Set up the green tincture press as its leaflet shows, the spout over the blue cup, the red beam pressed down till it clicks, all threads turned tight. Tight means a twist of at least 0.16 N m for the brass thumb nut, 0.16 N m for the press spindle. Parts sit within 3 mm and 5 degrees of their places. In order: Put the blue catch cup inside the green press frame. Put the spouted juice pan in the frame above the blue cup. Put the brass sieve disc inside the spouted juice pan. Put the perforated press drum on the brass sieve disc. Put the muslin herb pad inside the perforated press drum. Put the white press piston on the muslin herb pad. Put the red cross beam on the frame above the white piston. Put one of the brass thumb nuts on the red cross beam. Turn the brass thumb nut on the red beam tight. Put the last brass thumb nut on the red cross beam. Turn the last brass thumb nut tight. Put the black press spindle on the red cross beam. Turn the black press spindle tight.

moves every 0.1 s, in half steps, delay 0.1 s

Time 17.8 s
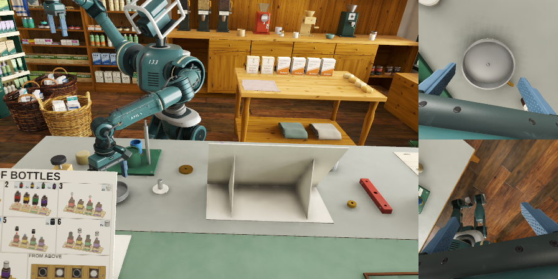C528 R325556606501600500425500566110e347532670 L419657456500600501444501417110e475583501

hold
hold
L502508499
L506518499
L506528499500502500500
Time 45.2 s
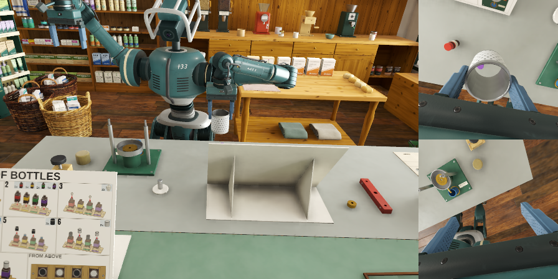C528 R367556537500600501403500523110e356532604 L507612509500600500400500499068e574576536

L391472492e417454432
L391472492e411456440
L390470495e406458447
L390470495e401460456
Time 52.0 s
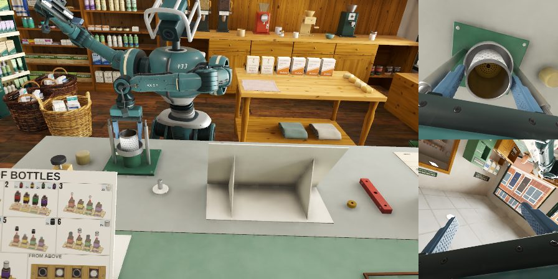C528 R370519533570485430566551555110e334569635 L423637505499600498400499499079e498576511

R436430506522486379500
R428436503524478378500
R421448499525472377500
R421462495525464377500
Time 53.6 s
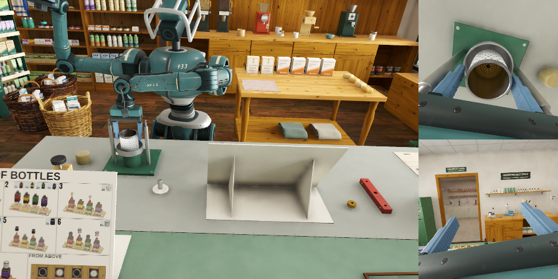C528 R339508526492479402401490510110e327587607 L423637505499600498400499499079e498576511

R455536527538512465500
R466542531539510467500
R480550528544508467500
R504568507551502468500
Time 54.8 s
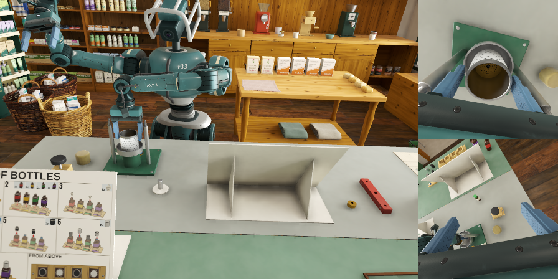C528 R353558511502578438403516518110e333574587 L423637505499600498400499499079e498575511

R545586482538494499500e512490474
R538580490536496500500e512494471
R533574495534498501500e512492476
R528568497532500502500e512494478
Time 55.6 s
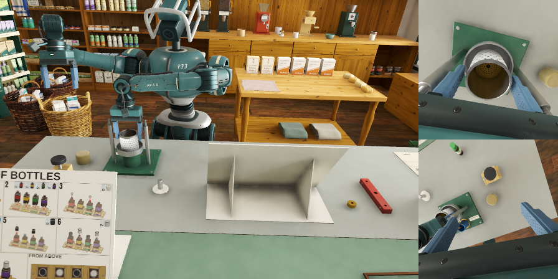C528 R366589508503598483402506521110e337571578 L423637505499600498400499499079e498576511

R513536507519502502500e507496487
R508530507514502502500e506496490
R505524506513500503500e505498493
R505518506510500502500e505496493
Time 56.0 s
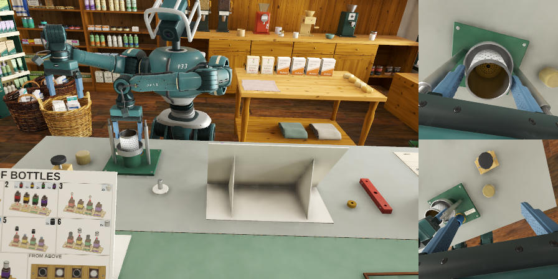C528 R369597509501600495403502523110e339570575 L423637505499600498400499499079e498576511

R502512504507500501500
R501508502
hold
hold
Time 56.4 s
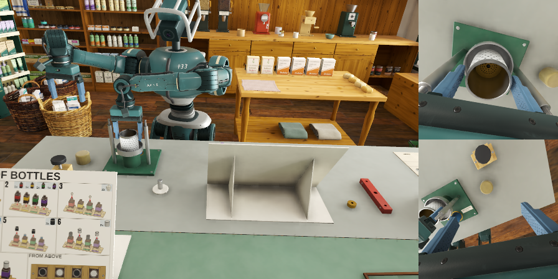C528 R369599510500600500403500523110e339570575 L423636505499600498400499499079e498575511

hold
R500516500500500500472e498496505 L500486500
R502536499e496498509 L500468500
R502566499e489516510 L500448500
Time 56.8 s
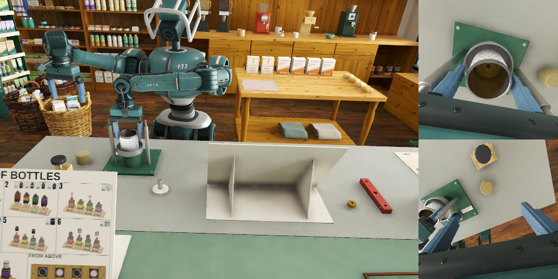C528 R369602510500600500403500523105e339570576 L423634505499600499400499499079e498574511

R504590498e488530506 L500430500
R503606496 L497414504
R503608496500500500500 L496406506
R504610498 L504410507
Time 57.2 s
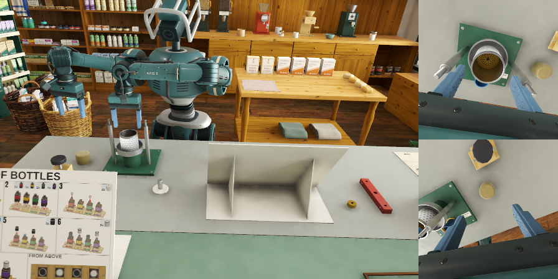C528 R370621510500600500403500523082e336578577 L423618505499600498400499499079e498566514

R504608498500498500500 L516424505
R503606496 L545448500e538470503
R503600496 L572470495
R504576498 L589492491
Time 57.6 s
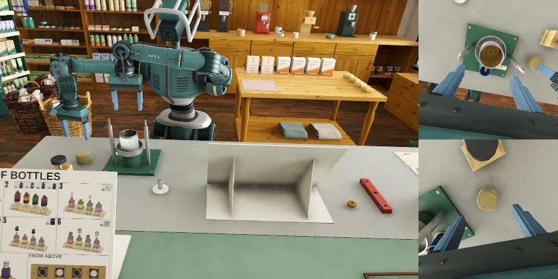C528 R371644509500600500402500522082e335586576 L429604506499600498400499499079e506560515

R502548499 L597510489502500499500
R500522500500500500500 L598526486
L596536485e591522499
L590546484e588524505
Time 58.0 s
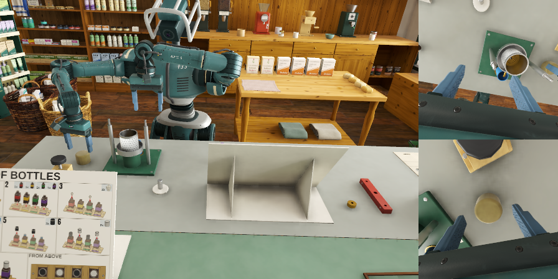C528 R371654509500600500402500522082e335589575 L450607503499600499400499499079e526564513

L587550485
L582554485
L575550485502500499500
L555538490
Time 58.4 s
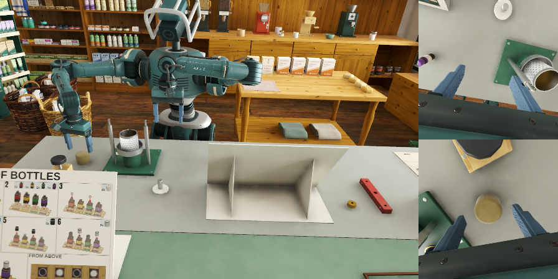C528 R371653509500600500402500522082e335589575 L468618500499600499400499499079e543572515

L535526494
L516512496
hold
L500500500
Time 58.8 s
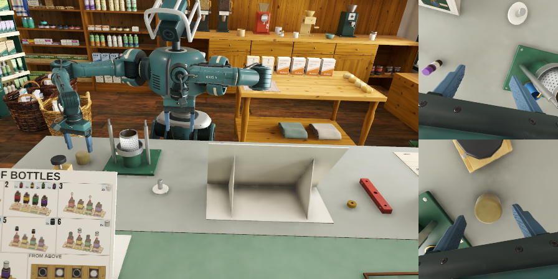C528 R371653509500600500402500522082e335589575 L475623499499600500400499499079e548574516

hold
R500502500
R501508502
R502516504
R502524504
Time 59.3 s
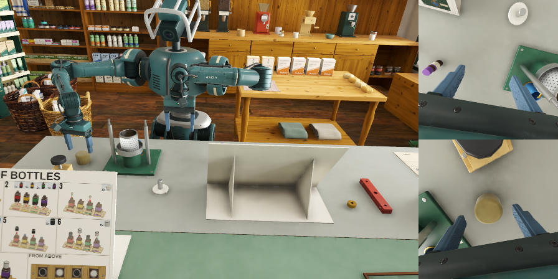C528 R371655509500600500402500522082e335590575 L475623499500600500400500499079e548574516

R502528504500500500460
R502528504500500500460
R501520502498500501460
R500510500498500501460
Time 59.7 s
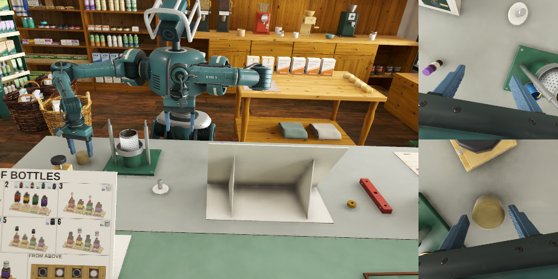C528 R371660510500600500402500522061e335592575 L475623499500600500400500499079e548574516

R500504500500500500460
R500502500500500500460
R500502500500500500490
R500502500500500500490
R500502500500500500490
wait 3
R500488500
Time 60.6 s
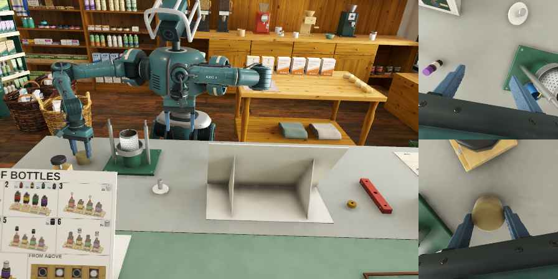C528 R371661510500600500402500522053e335592575 L475623499500600500400500499079e548574516

R501470502
R505442509
R511424521e493468517
R516416537e490466525
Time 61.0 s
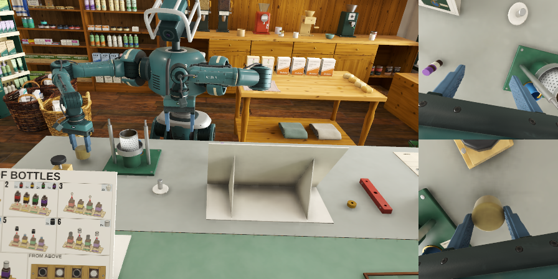C528 R372650512500600499402500522053e334588577 L475623499500600500400500499079e548574516

R522420552e488470533
R524426562e489474535
R529428566502502499500
R530430568
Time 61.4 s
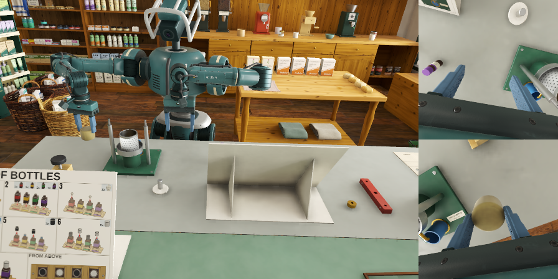C528 R378634525500600499403500522053e332582585 L475623499500600500400500499079e548574516

R530430568
R527432567
R526438561
R521454546
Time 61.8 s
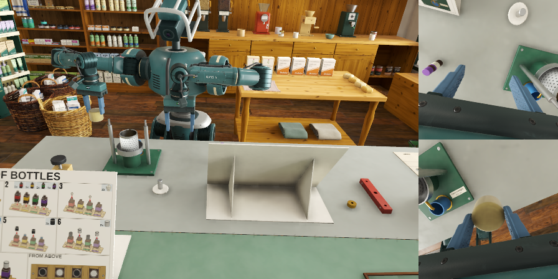C528 R383619539500600499403500523053e330578591 L475623499500600500400500499079e548574516

R513472529
R505486513
R502496504
hold
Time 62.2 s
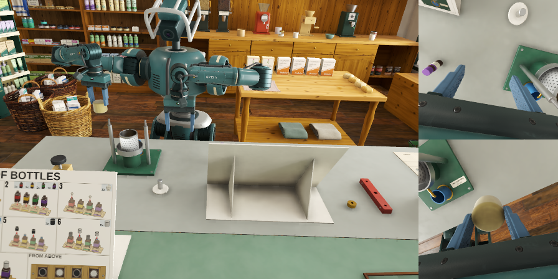C528 R385615542500600500403500523053e330577592 L475623499500600500400500499079e548574516

hold
B500500501
B502504508
B504512520
B506521533
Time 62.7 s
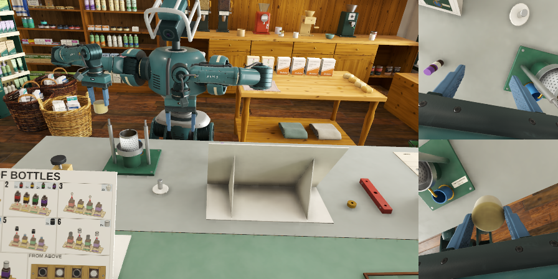C528 R388616539500600500402500520053e333577587 L479622498500600499400500497079e552574517

B508527544
B509530550
B510531550
B509528545
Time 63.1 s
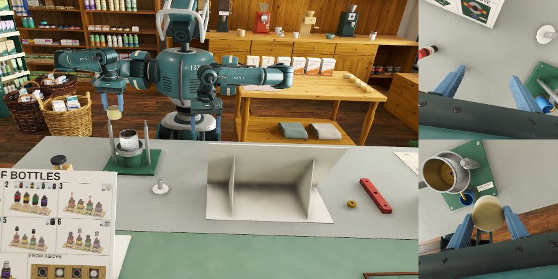C528 R411616523500600500400500506053e348577563 L506623495500600499402500483079e575574525

B507522537
B504514525
B502506511
hold
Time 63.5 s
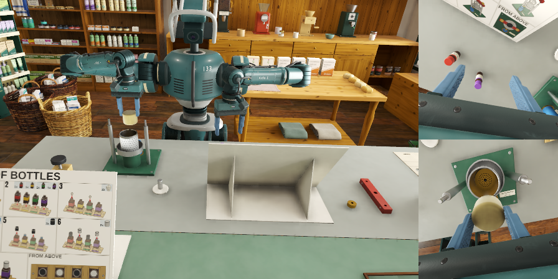C528 R424616516500600500400500498053e359577550 L522623496499600499403499475079e588574530

hold
hold
hold
hold
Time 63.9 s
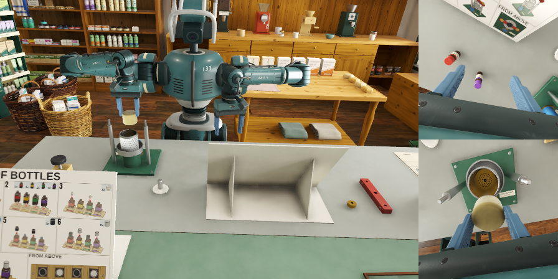C528 R423616516500600500400500498053e358577551 L521623496500600500403500475079e587574530

hold
R500498491
R499498480
R498496465500502500500
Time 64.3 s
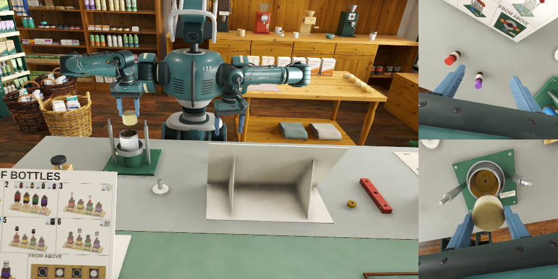C528 R423615514500600500400500498053e359577550 L521623496500600499403500475079e588574530

R499496453498504501500
R500496460
R500498473
R498498487
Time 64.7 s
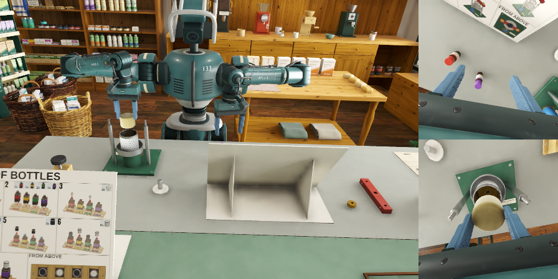C528 R423615506500600500400500500053e361577546 L521623496500600499403500475079e588574530

hold
hold
hold
R502514499
R502528499
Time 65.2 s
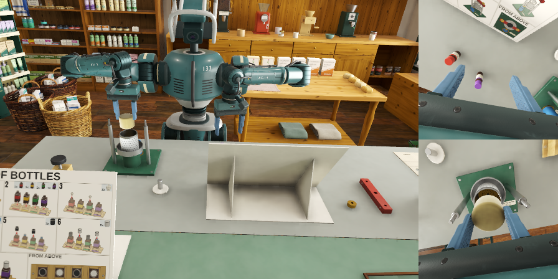C528 R423615506500600499400500500053e361577546 L521623496500600499403500475079e588574530

R500540500
R500546500
R501546502
R500540500
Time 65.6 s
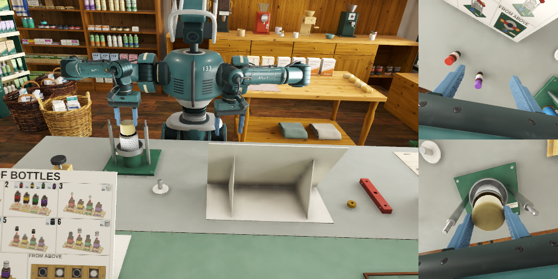C528 R423624506500600499400500500053e360581546 L521623496500600499403500475079e588574530

R500528500
R500516500
R500508500
hold
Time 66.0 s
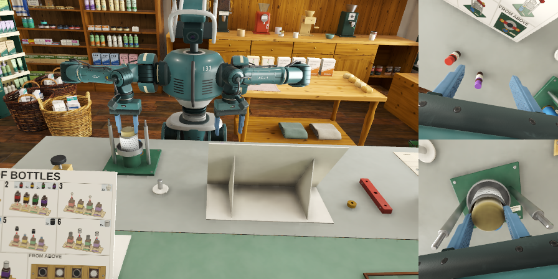C528 R423629506500600499400500500053e360582546 L521623496500600499403500475079e588574530

hold
hold
R500498500500502500515
hold
hold
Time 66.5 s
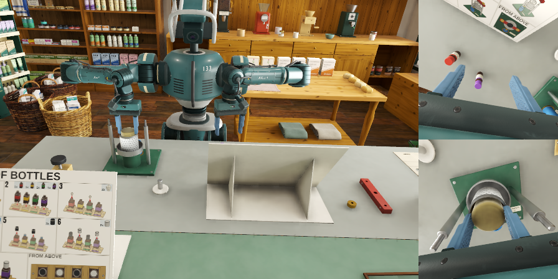C528 R423630506500600499400500501060e360582546 L521623496500600499403500475079e588574530

hold
hold
hold
R502484499
R504464498e504480498
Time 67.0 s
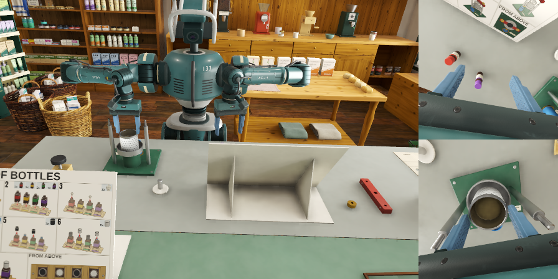C528 R423629506500600499400500501068e360582546 L521623496500600499403500475079e588574530

R510448488
R521448476502500499476
R539476458
R553512444
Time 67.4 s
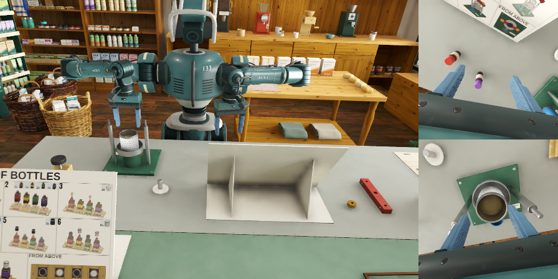C528 R427619502500600500400500501061e365577540 L521623496500600499403500475079e588574530

R560544436
R561558434
R559566434e561518443
R560570436e560516450
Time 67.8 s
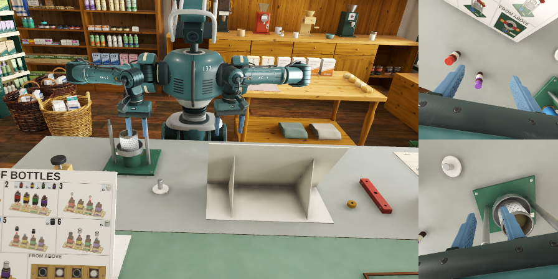C528 R440628488500600501400500501044e378580527 L521623496500600499403500475079e588574530

R560572436e563522452
R558572437
R556570438
R553564442
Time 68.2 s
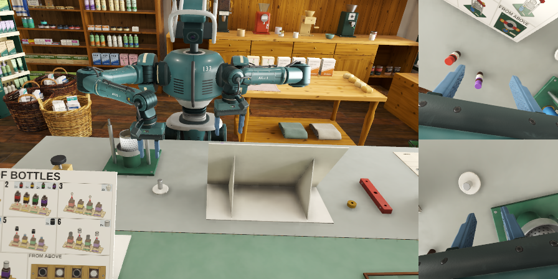C528 R452644475500600501400500501044e392585517 L521623496500600499403500475079e588574530

R540550455
R526534471500502500500
R512518485
hold
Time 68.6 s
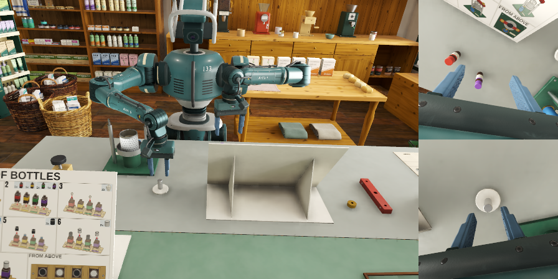C528 R460653467500600501400500502044e402590513 L521623496500600499403500475079e588574530

hold
hold
hold
R496510502
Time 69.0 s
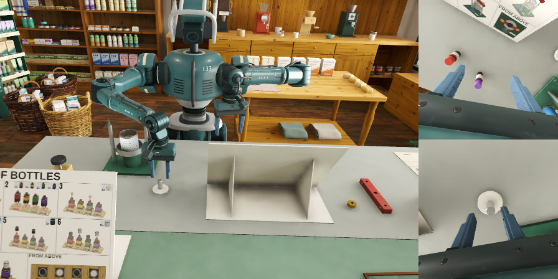C528 R460653467500600501400500502044e401590513 L521623496500600499403500475079e588574530

R495520503497500499500
R495532503
R496538502500500500460
R498536501500500500460
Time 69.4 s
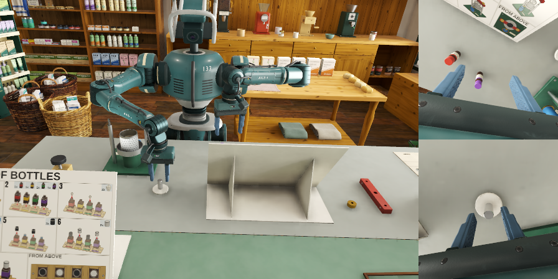C528 R459659467500600500400500502038e400593514 L521623496500600499403500475079e588574530

R501526502500500500461
R501512502
hold
R500502500
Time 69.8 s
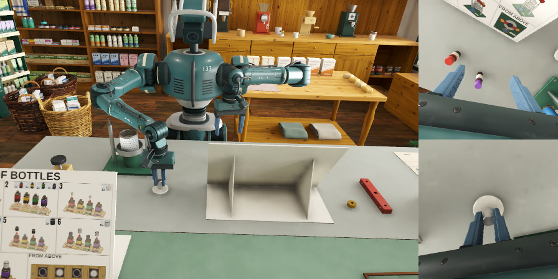C528 R459662467500600500400500502017e400595514 L521623496500600499403500475079e588574530

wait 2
R500486500
R498466501
R493434508e485460505 Le500498500
R485410519500498500500
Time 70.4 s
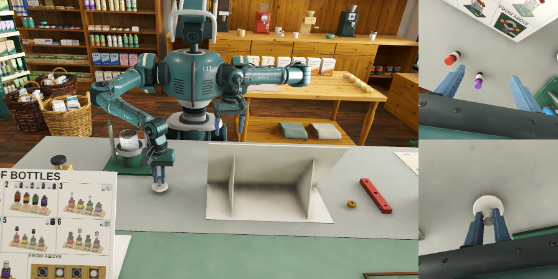C528 R459655468500600500400500502017e399591514 L521623496500600500403500475079e588574530

R471402531
R463406541
R456410547
R454414550e446460536
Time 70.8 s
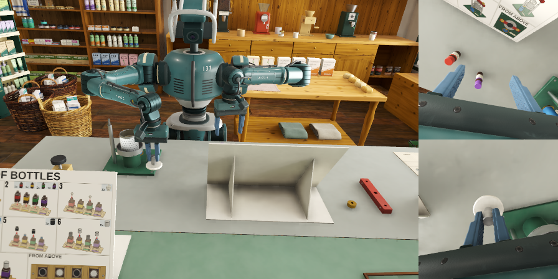C528 R451635476500600499400500501017e389582519 L521623496500600500403500475079e588574530

R448422557500498500500e445464541
R442432563e439472549
R436446568e433480558
R432458574
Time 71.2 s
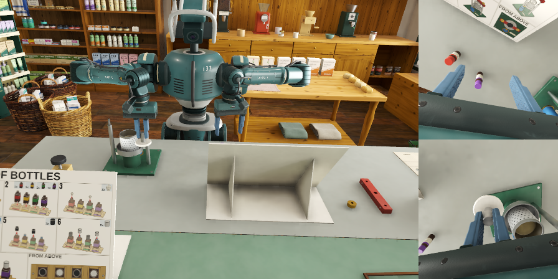C528 R439621489500600499400500500017e375575530 L521623496500600500403500475079e588574530

R429472576
R431484573503498501500
R448494557
R467498537
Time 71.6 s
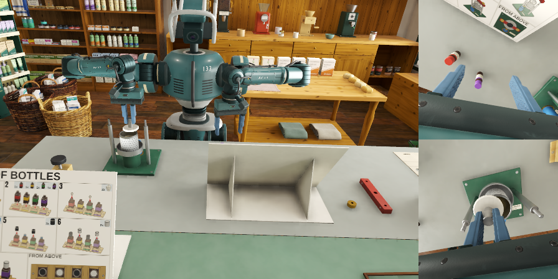C528 R425616504500600499400500499017e363577544 L521623496500600499403500475079e588574530

R484500517
hold
hold
hold
R500510500
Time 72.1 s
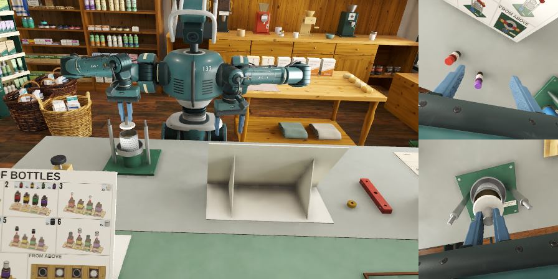C528 R423616506500600500400500499017e361577546 L521623496500600500403500475079e588574530

R501520497499500498500
R501526497
R499528498
R500528500
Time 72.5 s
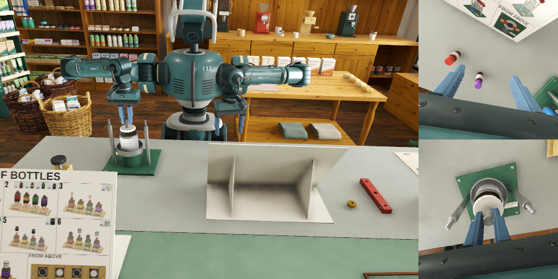C528 R423621505501600499400501499017e361580546 L521623496500600499403500475079e588574530

R500528500
R500528500
R501526502
R501518502
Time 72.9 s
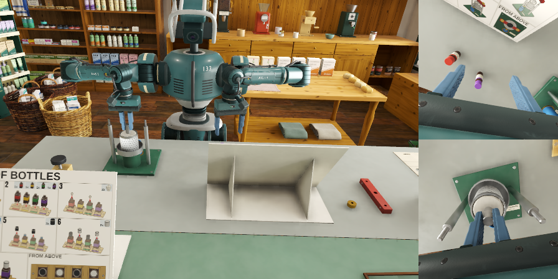C528 R423627505501600499400501499017e360582546 L521623496500600499403500475079e588574530

R500512500
hold
R500502500
hold
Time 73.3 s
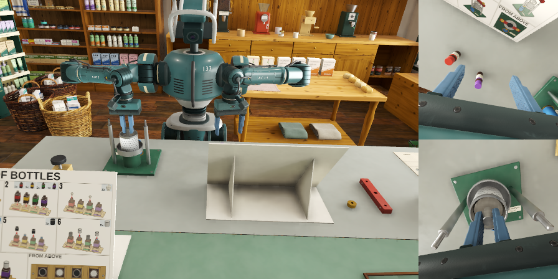C528 R423629506501600499400501499017e360582547 L521623496500600499403500475079e588574530

hold
R500502500500500500511
R500500500
hold
hold
